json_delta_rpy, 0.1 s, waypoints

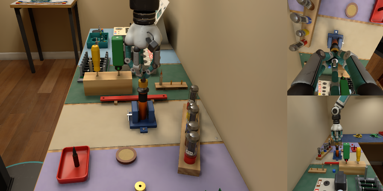R 589 -164 189, 0 0 -100, -59 81 0, 11, tips 0 -14 146, 12 -4 147, 7 10 146, -8 10 147, -14 -4 147. Base. Camera 450 -775 506, 19 82 -54, 98 -22 2

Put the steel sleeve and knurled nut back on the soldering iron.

{"arm": {"position": {"x": 0.1, "y": 0.2, "z": -7.9}, "rotation": {"roll": 0.0, "pitch": -0.2, "yaw": 0.1}, "grip": 0.00, "thumb": {"thumb_x": 0.0, "thumb_y": 9.5, "thumb_z": -5.7}, "index": {"index_x": -16.1, "index_y": 5.9, "index_z": -10.3}, "middle": {"middle_x": -8.4, "middle_y": -11.9, "middle_z": -8.8}, "ring": {"ring_x": 9.7, "ring_y": -13.3, "ring_z": -10.0}, "little": {"little_x": 16.1, "little_y": 4.6, "little_z": -9.9}}, "base": {"forward": -0.1, "left": 0.0, "turn_left": 0.0}}
